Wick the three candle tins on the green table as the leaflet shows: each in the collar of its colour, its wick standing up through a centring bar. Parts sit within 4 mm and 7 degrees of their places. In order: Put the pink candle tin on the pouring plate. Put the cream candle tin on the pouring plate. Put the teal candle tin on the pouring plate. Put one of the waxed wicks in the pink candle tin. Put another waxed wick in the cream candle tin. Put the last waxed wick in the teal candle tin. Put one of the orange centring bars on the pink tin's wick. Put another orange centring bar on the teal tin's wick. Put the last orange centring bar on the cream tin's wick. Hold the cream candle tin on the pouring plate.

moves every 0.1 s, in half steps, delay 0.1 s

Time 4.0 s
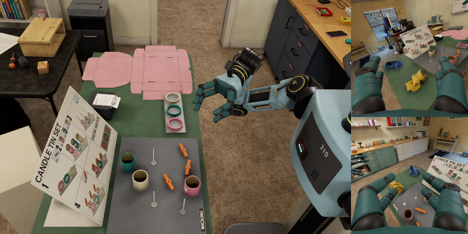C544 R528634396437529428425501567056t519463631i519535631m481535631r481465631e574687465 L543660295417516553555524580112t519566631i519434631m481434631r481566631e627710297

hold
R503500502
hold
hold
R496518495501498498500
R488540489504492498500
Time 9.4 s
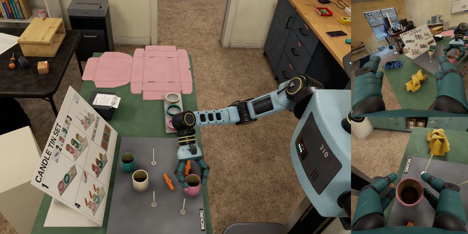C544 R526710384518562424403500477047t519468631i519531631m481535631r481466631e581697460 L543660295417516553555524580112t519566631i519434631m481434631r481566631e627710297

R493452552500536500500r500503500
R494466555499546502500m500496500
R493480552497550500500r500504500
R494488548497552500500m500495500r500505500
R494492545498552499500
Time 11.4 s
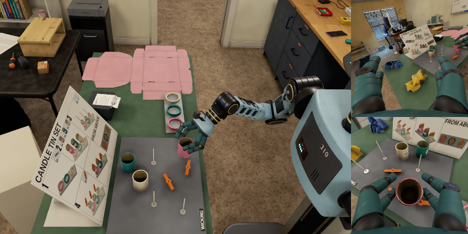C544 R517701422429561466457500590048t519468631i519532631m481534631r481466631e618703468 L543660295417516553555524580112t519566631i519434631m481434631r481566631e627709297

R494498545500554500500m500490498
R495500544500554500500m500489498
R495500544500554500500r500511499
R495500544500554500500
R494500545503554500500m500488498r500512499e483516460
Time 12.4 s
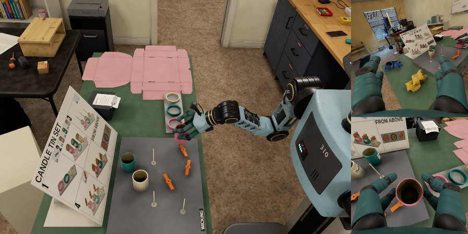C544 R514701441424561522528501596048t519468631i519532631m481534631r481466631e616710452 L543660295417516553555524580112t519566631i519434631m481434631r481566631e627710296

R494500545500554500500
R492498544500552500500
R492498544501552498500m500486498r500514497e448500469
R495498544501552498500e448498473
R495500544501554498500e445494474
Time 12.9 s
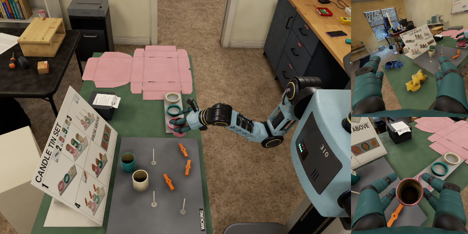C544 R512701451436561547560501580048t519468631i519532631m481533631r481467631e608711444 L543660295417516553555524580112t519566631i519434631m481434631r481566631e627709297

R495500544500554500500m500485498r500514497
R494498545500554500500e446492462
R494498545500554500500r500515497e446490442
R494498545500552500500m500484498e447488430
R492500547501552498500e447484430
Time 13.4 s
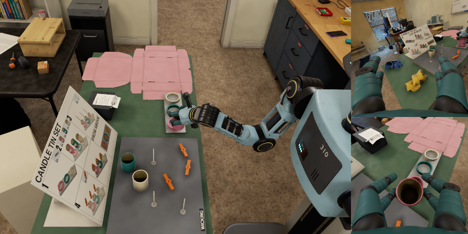C544 R512701459455561565583501556048t519468631i519532631m481534631r481467631e598710438 L543660295417516553555524580112t519566631i519434631m481434631r481566631e627710297

R493506550501546498500e452480441
R492514554501540498500e460482460
R494524548500528500500m500483497
R496530535
R498528519500508500500r500516497
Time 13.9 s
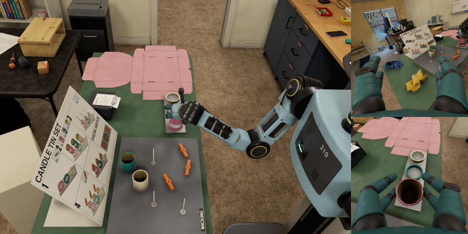C544 R510704470479562576596500527048t519468631i519532631m481534632r481467631e589707427 L543660295417516553555524580112t519566631i519434631m481434631r481566631e627709297

hold
Rm500482496
hold
Rr500517497
hold
R502500501
R502508501m500481495
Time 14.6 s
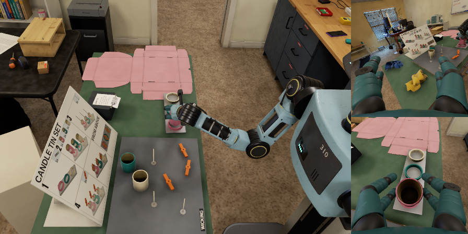C544 R510707472480562576597500525048t519468631i519532631m481533631r481467631e589707427 L543660295417516553555524580112t519566631i519434631m481434631r481566631e627710297

R502518501
R502526501r500518497
R502530501
R502528501
R502524501r500519496
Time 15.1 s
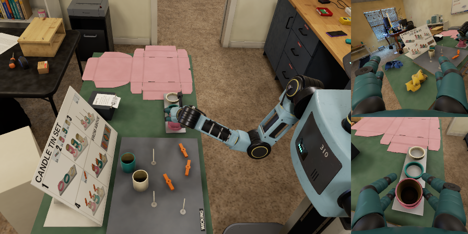C544 R510711472480561576597500525048t519468631i519532631m481532631r481466631e590707427 L543660295417516553555524580112t519566631i519434631m481434631r481566631e627710297

Rr500520496
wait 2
Rm500481496r500520496
Rr500521496
hold
Rt500491500i500509500m500490498r500512498
Rm500492498r500510498
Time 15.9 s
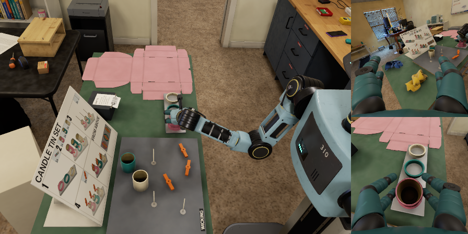C544 R510713472480562576597500525048t519468631i519532631m481533631r481467631e592708427 L543660295417516553555524580112t519566631i519434631m481434631r481566631e627710297

Rm500493498r500509498
Rm500494499r500507498
Rm500495499r500506499
Rm500496500r500504499
Rm500498500r500503500
Rm500499500r500502500
Rm500500501r500501500
Rm500501500r500499500
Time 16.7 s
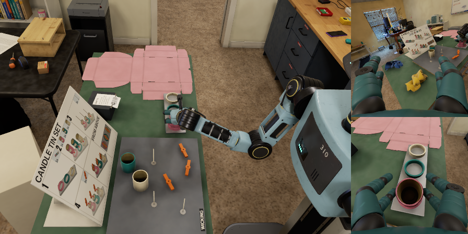C544 R510713472480562576597500525065t519459631i519540631m481535631r481466631e592708427 L543660295417516553555524580112t519566631i519434631m481434631r481566631e627710297

Rm500502500r500498500
Rm500503500r500497500
Rm500504500r500496500
Rm500504500r500495500
R502488501
R503466500m500502500
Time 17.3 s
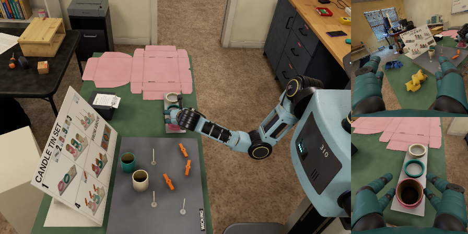C544 R510713472480562576597500525065t519459631i519540631m481539631r481462631e592708427 L543660295417516553555524580112t519566631i519434631m481434631r481566631e627710297

R496442489500494500500
R483424472502486501500
R471426456502474501500
R462440444502464501500e484492498
R460460437502456501500
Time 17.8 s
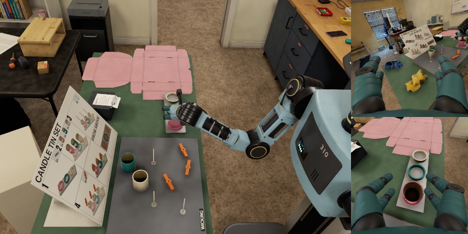C544 R507703468476561575595500531065t519459631i519540631m481540631r481460631e588706426 L543660295417516553555524580112t519566631i519434631m481434631r481566631e627710297

R458474436503452502500
R458484436503450502500
R456490435503448502500
R456494435502448501500
R458496433500448503500
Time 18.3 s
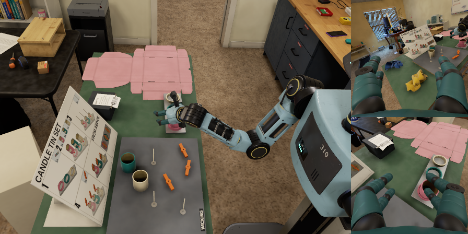C544 R498697455453559565581500559065t519459631i519541631m481541631r481459631e588706426 L543660295417516553555524580112t519566631i519434631m481434631r481566631e627709297

R460496433500448503500
R462496431500448503500
R463496432500448503500e502504514
R464498431500450503500e501502516
R466498429502450504500e500502517
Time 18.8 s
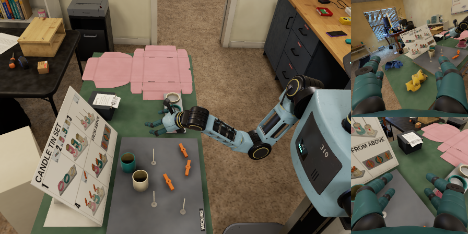C544 R489696441433558546556500583065t519459631i519541631m481541631r481459631e589707426 L543660295417516553555524580112t519566631i519434631m481434631r481566631e627709297

R470498427500448503500
R472496427499448504500
R475496426499448504500
R478496426499448504500
R481496426499448504500
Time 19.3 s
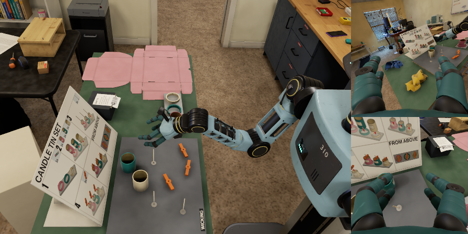C544 R483696426420557521525499597065t519459631i519541631m481541631r481459631e589707429 L543660295417516553555524580112t519566631i519434631m481434631r481566631e627710297

R484496425498448503500
R488498423499448502500e486494522
R490498423499448502500
R490498423498448503500
R492500421498450503500
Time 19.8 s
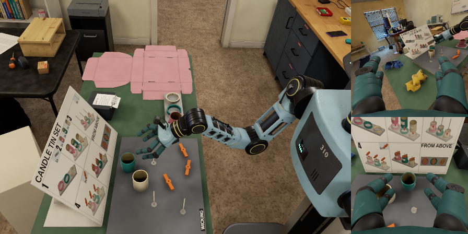C544 R479695410417555492490499600065t519459631i519541631m481541631r481459631e587706432 L543660295417516553555524580112t519566631i519434631m481434631r481566631e627709297

R493504420498452503500
R493514422498458503500
R493530432499468502500
R494540451499480502500
R499542472
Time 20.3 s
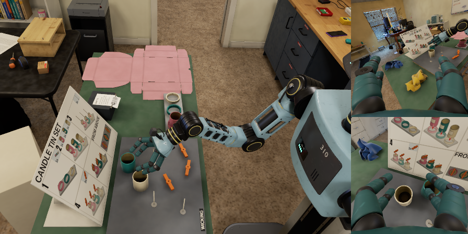C544 R477697394422554467461500592065t519459631i519541631m481541631r481459631e584704433 L543660295417516553555524580112t519566631i519434631m481434631r481566631e627709297

R502532487
R502520497
hold
hold
hold
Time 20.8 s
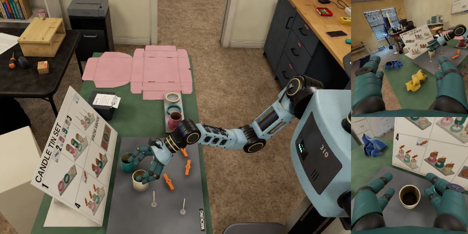C544 R477703390423553464457500590065t519459631i519541631m481541631r481459631e585705432 L543660295417516553555524580112t519566631i519434631m481434631r481566631e627709297

hold
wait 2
R502512501
R502528501
R502540501
R503542502
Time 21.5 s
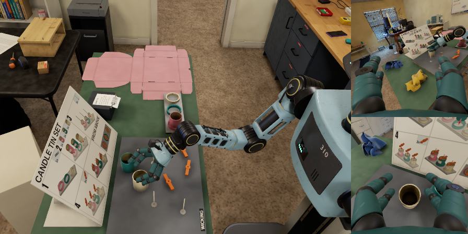C544 R477705390424553464457500590065t519459631i519541631m481541631r481459631e586705432 L543660295417516553555524580112t519566631i519434631m481434631r481566631e627709297

R503538502
R503530502
hold
hold
R502502501
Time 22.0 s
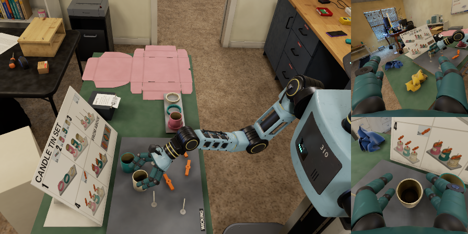C544 R477712390424553464457500590065t519459631i519541631m481541631r481459631e588706433 L543660295417516553555524580112t519566631i519434631m481434631r481566631e627709297

hold
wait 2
Rt500505500i500494500m500495500r500505500
hold
Rt500505500m500495500r500505500
Rt500505500i500495500m500495500r500505500
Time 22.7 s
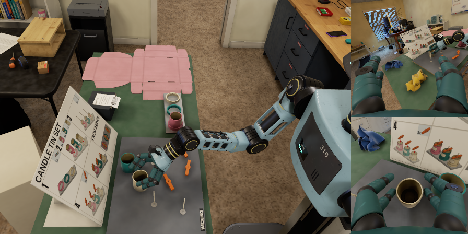C544 R477712390424553464457500590057t519463631i519536631m481537631r481463631e588706433 L543660295417516553555524580112t519566631i519434631m481434631r481566631e627709297

Rt500501500i500498500m500498500r500502500
Rt500502500i500496500m500496500r500504500
Rt500502500i500498500m500497500r500503500
Ri500497500m500496500r500504500
Rr500503500
hold
R502486501
R502466501i500501500m500498500r500502500
R502434504r500503500e476490505
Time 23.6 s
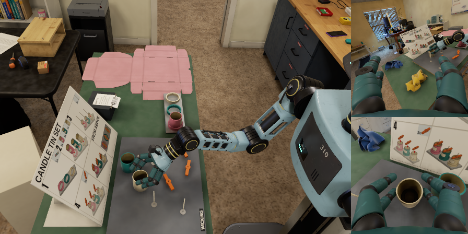C544 R477712390424553464457500590047t519467631i519531631m481534631r481466631e588706433 L543660295417516553555524580112t519566631i519434631m481434631r481566631e627709297

R504406511m500497500
R510390527500504500500r500504500
R515388554500514500500m500496500
R520404580500524500500
R526424605500534500500m500495499r500504499
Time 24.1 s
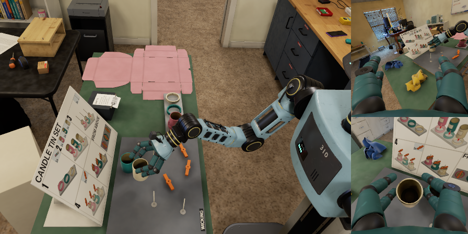C544 R478695393423553465459500591048t519467631i519532631m481534631r481466631e583704434 L543660295417516553555524580112t519566631i519434631m481434631r481566631e627710297

R530446620500542500500r500505499
R533466630500546500500m500495499e522508524
R535480634500548500500m500495499e526510525
R535492636500548500500m500494499r500506500e530512527
R534498638500550500500e530512523
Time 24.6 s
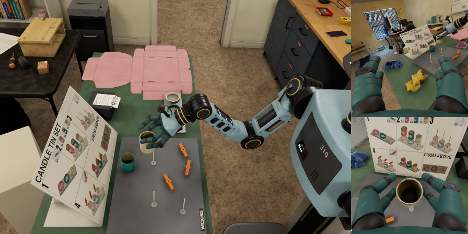C544 R483684416416553486484500599048t519467631i519532631m481534631r481466631e585705437 L543660295417516553555524580112t519566631i519434631m481434631r481566631e627709297

R534504638500550500500e529512522
R534506638502550501500m500493499r500507499
R534508638503550500500
R534508638503550500500
R534508638503550500500r500507499
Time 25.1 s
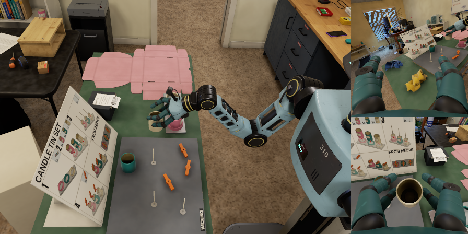C544 R489685443416553513516500599048t519467631i519532631m481533631r481466631e591707442 L543660295417516553555524580112t519566631i519434631m481434631r481566631e627710296

R534508638500550500500r500508499e513502520
R534508638500550500500m500492499e509500522
R534508638500550500500e506496522
R535508636503548500500m500492500e500496520
R535508636503548500500e497494520
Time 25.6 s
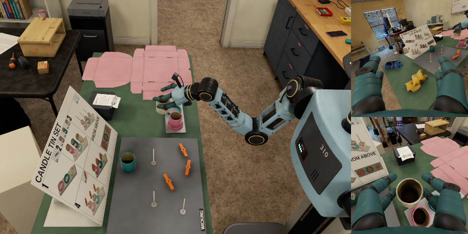C544 R494686468424553537544501590048t519467631i519532631m481533631r481467631e594708445 L543660295417516553555524580112t519566631i519434631m481434631r481566631e627710296

R535510636503548500500m500491499r500509498e492494521
R535514636501550498500m500491499e490490520
R535520636500550500500e489490522
R533532630502544501500m500490499r500509499
R531548618502536501500
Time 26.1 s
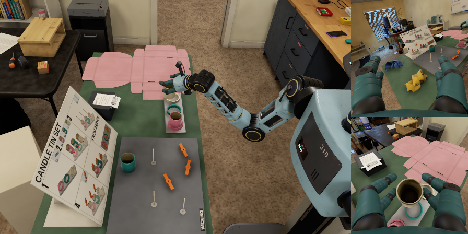C544 R501688495440553560570500571048t519467631i519532631m481533632r481467631e592706449 L543660295417516553555524580112t519566631i519434631m481434631r481566631e627709297

R526564595503524500500m500490498r500510499
R519572564501514498500m500490498
R512570537
R506560515m500490498e522508497
R505542504m500489498e518506499
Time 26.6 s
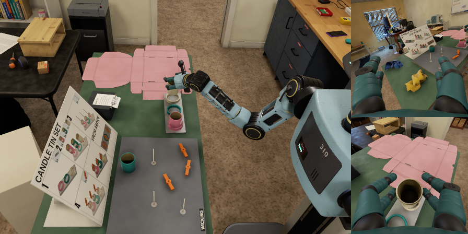C544 R506700515453553571583499556048t519467631i519532631m481533631r481467631e595707451 L543660295417516553555524580112t519566631i519434631m481434631r481566631e627710297

R503524500r500511498
hold
Rr500512498
hold
hold
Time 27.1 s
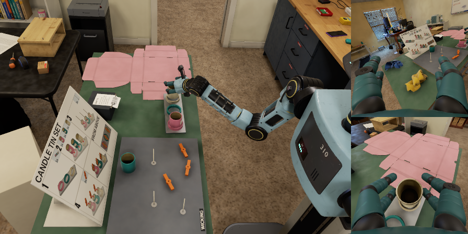C544 R506706516453553571583499555048t519467631i519532631m481533631r481467631e597707451 L543660295417516553555524580112t519566631i519434631m481434631r481566631e627709297

R503508500
R503516500r500513498
R503526500m500488498
R502528501
R502526501
R503520500
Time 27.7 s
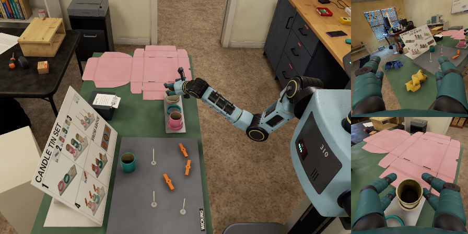C544 R506709516453553571583499555048t519467631i519532631m481533631r481467631e598708450 L543660295417516553555524580112t519566631i519434631m481434631r481566631e627709297

R503512500r500514498
hold
hold
Rm500487497r500514498
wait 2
Rt500492500i500509500m500497499r500505500
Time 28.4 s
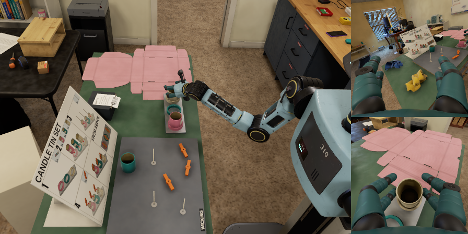C544 R506712516453553571583499555048t519467631i519532631m481533631r481467631e599708450 L543660295417516553555524580112t519566631i519434631m481434631r481566631e627709297

Rm500498499r500503500
Rm500500499r500502500
Rt500497500m500501500r500501500
Rm500501500r500499500
Rm500502500r500498500
Rm500503500r500497499
Rm500504501r500496500
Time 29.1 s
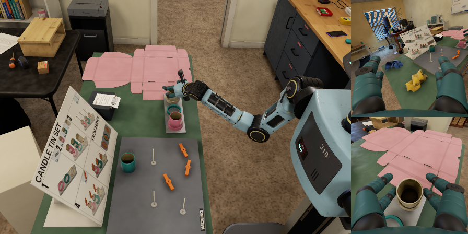C544 R506712516453553571583499555065t519459631i519541631m481536630r481465631e599708450 L543660295417516553555524580112t519566631i519434631m481434631r481566631e627709297

Rm500505501r500495500
Rr500495500
R501486498m500502500
R501464498
R492440487
R478422463e460488503
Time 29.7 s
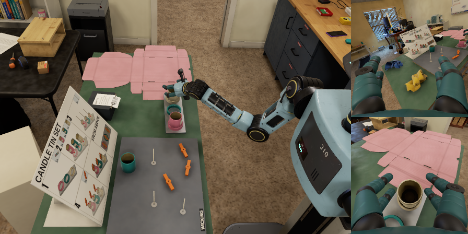C544 R506709516453553571583499555065t519459631i519541631m481541631r481459631e598708450 L543660295417516553555524580112t519566631i519434631m481434631r481566631e627709297

R460424437500492500500
R445438414497478500500
R438458403496464499500
R437474400497454498500
R439484402497450498500e490494500
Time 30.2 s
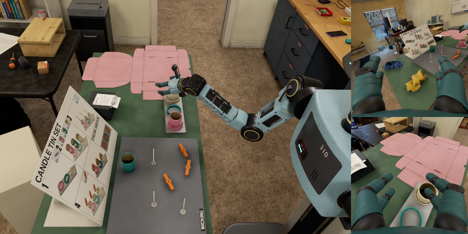C544 R497697502446554564576499565065t519459631i519541631m481541631r481459631e591706449 L542660295417516553555524580112t519566631i519434631m481434631r481566631e627710296

R440492403497448498500
R442496404495446496500
R442498404495446496500
R444498401497446498500
R447498400497446498500
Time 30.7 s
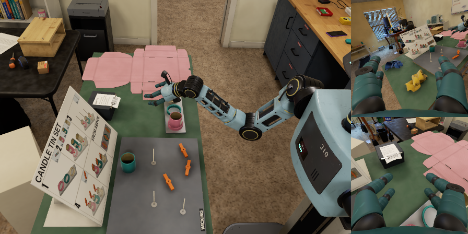C544 R485696482429557541550499587065t519459631i519541631m481541631r481459631e588705448 L543660295417516553555524580112t519566631i519434631m481434631r481566631e627709297

R451496398498446496500
R455496396498446496500e476486509
R458498393498444496500
R460496393498444496500
R465498394498446496500
